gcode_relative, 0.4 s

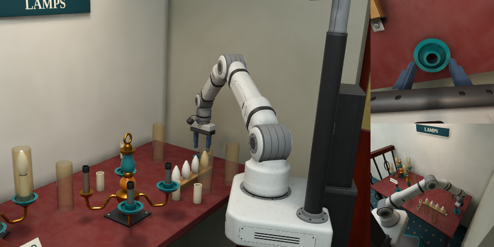R 355 -602 60, 0 0 -100, 87 -50 0, 60. Camera 92 1384 809, 16 -94 -30, -98 -18 4

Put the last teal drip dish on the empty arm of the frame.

G91 G1 X-1.7 Y0.4 Z-26.0
